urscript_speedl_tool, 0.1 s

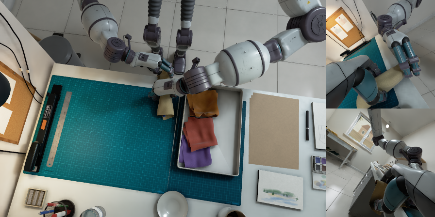R 15 1034 490, 54 82 -19, 78 -58 -26, 44, tips 21 26 153, 29 90 155, 6 90 155. L 18 1011 369, 3 100 -1, 100 -3 -5, 40, tips 22 -28 153, 30 -88 154, 6 -89 154. Base. Camera 1038, 1 96 29, 100 -1 0

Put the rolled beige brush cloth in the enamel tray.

speedl(in_tool([0.001, 0.002, 0.013, -0.32, -0.06, 0.05]), a=5) # right
rq_move(168) # right
set_thumb([0.000, 0.011, -0.005]) # right
set_index([0.000, 0.000, 0.000]) # right
set_middle([0.000, 0.000, 0.000]) # right
speedl(in_tool([0.000, 0.000, 0.000, 0.00, 0.00, 0.00]), a=5) # left
rq_move(170) # left
set_thumb([0.000, 0.000, 0.000]) # left
set_index([0.000, 0.000, 0.000]) # left
set_middle([0.000, 0.000, 0.000]) # left
set_base([0.000, 0.000, 0.00])
